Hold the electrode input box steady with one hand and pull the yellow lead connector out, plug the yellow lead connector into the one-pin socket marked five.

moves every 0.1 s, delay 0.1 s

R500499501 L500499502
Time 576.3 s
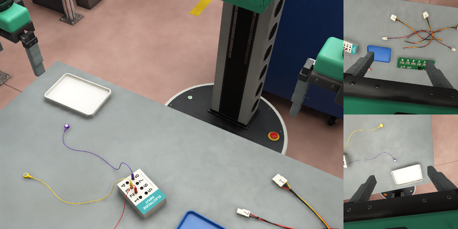C550 R422628395500600500417500556110e403584486 L556609334501600501582500443110e638567374

R503500499500502500500 L496502501502498500500
R509501495500504500500 L491506501504496500500
R515503490500507500500 L484512500507492501500
R520504485500510500500 L478516499510489501500
R523505482500511500500 L475519499512488501500
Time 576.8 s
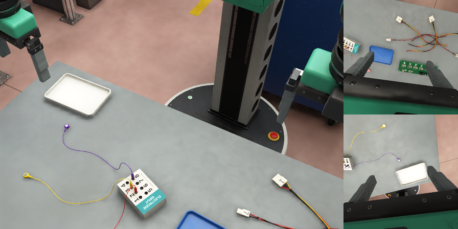C550 R427629392500600500422500563110e405584483 L551614333500600509587505451110e634567372

R524505482500512500500 L474520500513488501500
R525505482499512500500 L474520500513487501500
R525505482499512500500 L474519500512487501500e471507488
R524506483500511500500 L474519501512487501500e472508489
R523506483500511500500 L474519501512487501500e472511489
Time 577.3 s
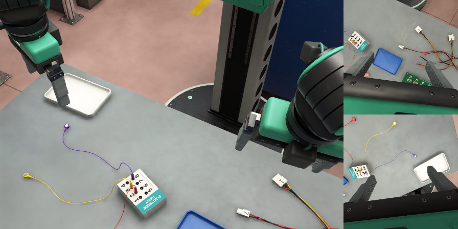C550 R440632380500600500438500579110e412585471 L537625333494595532596514475110e620571365

R524506483499512500500 L473520500512487501500
R524506483499512500500 L473520500513487501500
R524507482499512500500 L474520501513487502500
R524507482500511500500 L474520501512487502500
R524508483500511500500 L474520501512487501500
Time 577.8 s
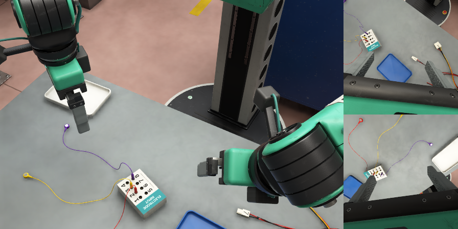C550 R453636370500600500458500591110e421586459 L522636332483584551598518504110e607578360

R523508484499512500500 L474520501512488501500
R523509484499512500500 L474520502512488501500e478530494
R523510484500511500500 L474520502512487501500e480537494
R523511484500511500500 L475521502513487501500e483541497
R522512484499512500500 L476522502513487501500
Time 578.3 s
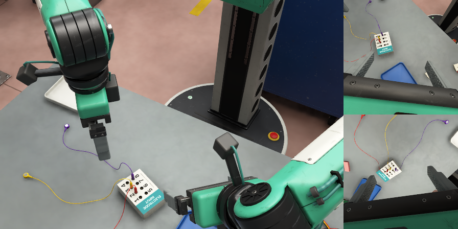C550 R465642359500600501478499598110e433589449 L508648332468570564594515531110e597593357

R521514485499512500500 L476522503512487501500e484542500
R520516486499512500500 L476522504512487501500e487544503
R518519487499512500500 L478524505513487501500e487543505
R515522489500511500500 L480523506512487501500e490540506
R510521494500509500500 L485521507510489501500e494535506
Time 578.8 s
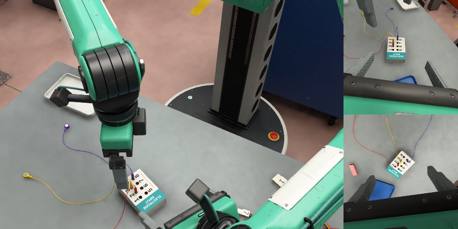C550 R476651350500600500502500600110e445593440 L496661334451554569583505555110e590614358

R505514498499506500500 L491513506507492501500e498523505
R501506501499504500500 L495505505
R499501502 L498500503501499500500
hold
hold
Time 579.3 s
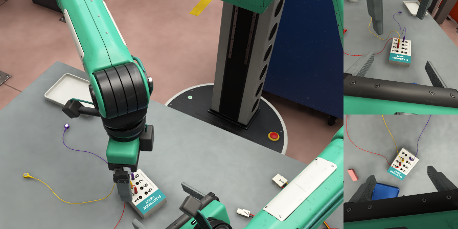C550 R478657349500600500510500599110e449597438 L492667335444547568577500563110e590624360

hold
R500499502 L500499502
L500499503
R500498504 L500498504
hold
hold
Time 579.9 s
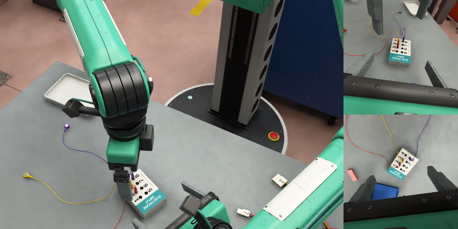C550 R478657349500600500510500600110e449597438 L492667336444547569578500563110e591624360

hold
R498502502500500500460 L494507509500500501464
R495506503500500500460 L488517517
R493511504500499500460 L484522522
R493514504500499500460 L484522521
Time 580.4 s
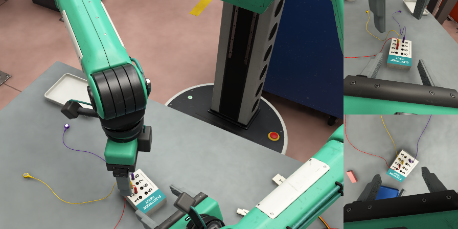C550 R477659350500600500510500600075e448598439 L489672340444546569578500563074e590627360

R495516504500500500460 L488517516
R497515504500500500463 L492510511500500500494
R499513504 L496503505
R499510503
R499507503
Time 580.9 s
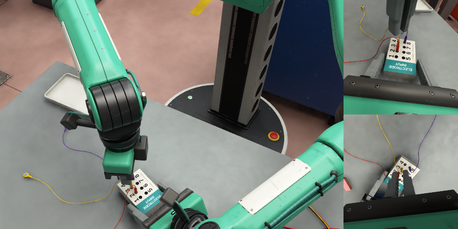C550 R475667351500600500509500600010e446602439 L484679346444546569578500563068e588632362

R500503503
R500501502
hold
hold
L500499502499500500460
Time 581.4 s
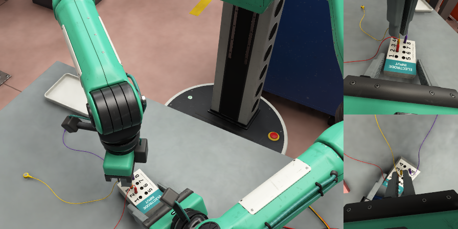C550 R475669351500600500509500600010e446604440 L484678346444547569578500563068e588632362

L500499502499500500460
L500499502500500500460
L500499501500500500490
L500499501500500500490
L500500501499500500490
L500501502499500499500
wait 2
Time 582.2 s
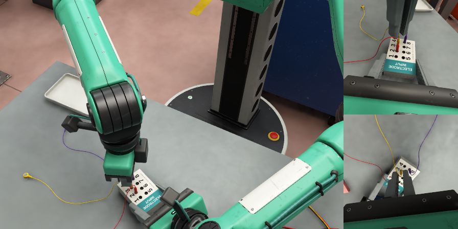C550 R475669351500600500509500600010e446603440 L484679346444547568578500563059e588632362

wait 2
R500502502
R500505502
R500508502
R500510501
R499509501
R499506502
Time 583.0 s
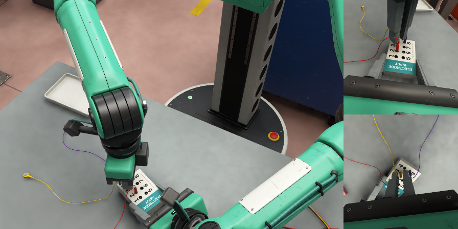C550 R475673351500600500509500600010e446606439 L484679346444547568578500563059e588632362

R499503502
hold
hold
R500499501500500500490
hold
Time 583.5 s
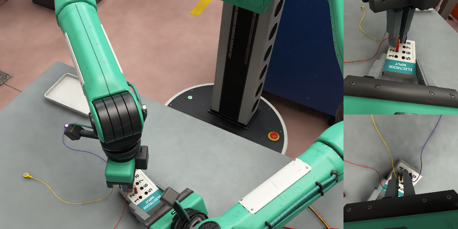C550 R475675351500600500509500600010e446607439 L484679346444547568578500563059e588632362

hold
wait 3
R500497502
R500495502
R500492502
R500490502
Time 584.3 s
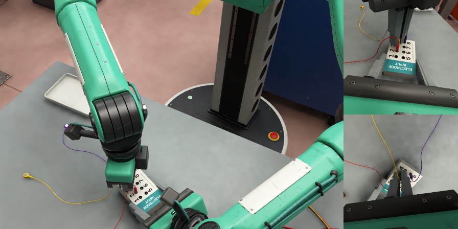C550 R475674351500600500509500600004e446606439 L484679346444547569578500563059e588632362

R500489502
R500490501
R502486500
R505483499
R510487498
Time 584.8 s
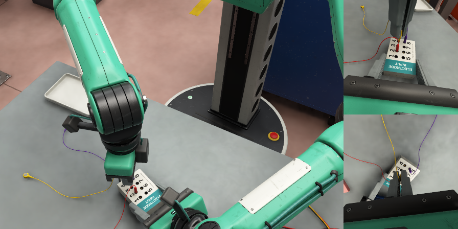C550 R476668351500600500509500600004e446604439 L484679346444547568578500563059e588632362

R514493496
R515502495
R513508496
R508513499
R502513500
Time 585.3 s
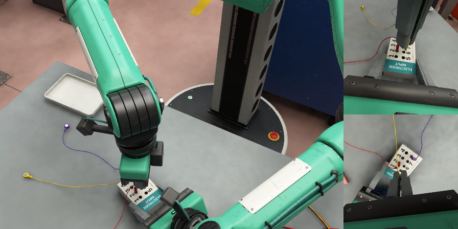C550 R483668348500600501509499600004e452603436 L484679346444547568578500563059e588632362

R500509501499500500500
R500505502
R500502502
hold
hold
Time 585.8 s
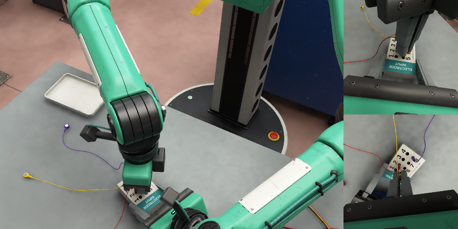C550 R483672348500600500509500600004e453606436 L484679346444547568578500563059e588632362

R499500501
hold
R499501502
R499503502
R499505501
R500506501
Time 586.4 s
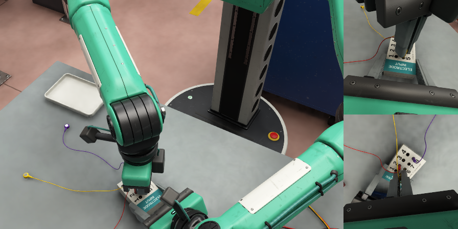C550 R483673348500600500509500600004e453606436 L484679346444547568578500563059e588632362

R500508501
R500509501
R499508502
hold
R499502502
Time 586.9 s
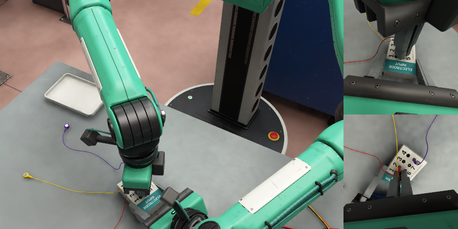C550 R483675348500600500509500600004e453607436 L484679346444547568578500563059e588632362

R500500501
R500498501
hold
R500497502
hold
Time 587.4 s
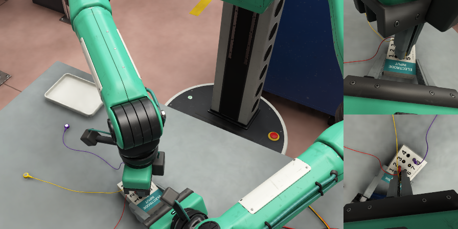C550 R483675348500600500509500600004e454607436 L484679346444547569578500563059e588632362

hold
R500497502500500500510
R500497502500500500506
hold
hold
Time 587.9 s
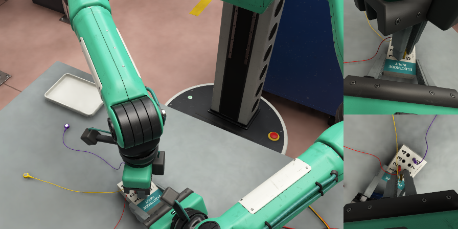C550 R483674348500600500509500600010e453607436 L484679346444547568578500563059e588632362

R499497501
R499493501
R500487502 L500501501499500500525
R500480502 L500499501500500500500
R499473502
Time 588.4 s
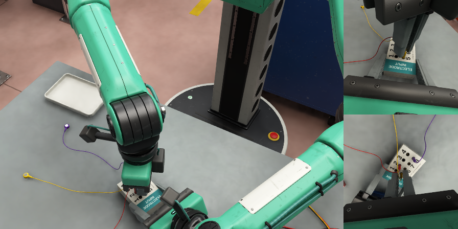C550 R483672348500600500509500600010e453605436 L484679346444547568578501563059e588632362

R498467503
R497464506500500500540 L502496501
R494464509500500500540 L505493497
R492467511500500500540 L509488491
R491472512500500500524 L514481484
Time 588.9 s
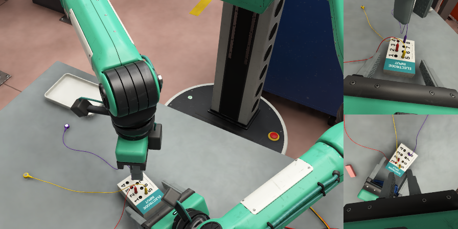C550 R481655350500600500509500600036e449596438 L485678345444547569578500563084e589631362

R492479511 L518474480e502485496
R494485508 L519471479e500483495
R496491506 L517473482e499486496
L512478488
L507485493
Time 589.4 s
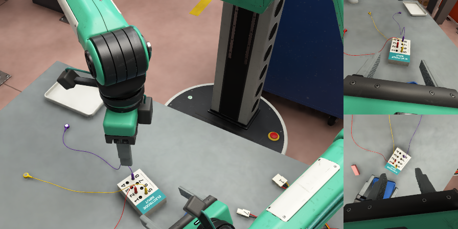C550 R478645354500600500509500600060e444590441 L494665334444547568577500563084e592624360

hold
hold
hold
hold
hold
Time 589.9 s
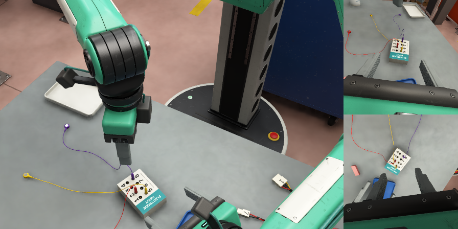C550 R477644354500600500509500600060e444590441 L495662332444547569578500563084e592622359

hold
hold
hold
hold
hold
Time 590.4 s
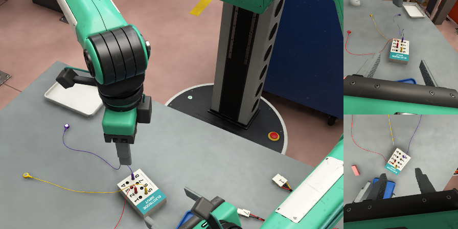C550 R477644354500600500509500600060e444590441 L495662332444547569578500563084e592622359

done
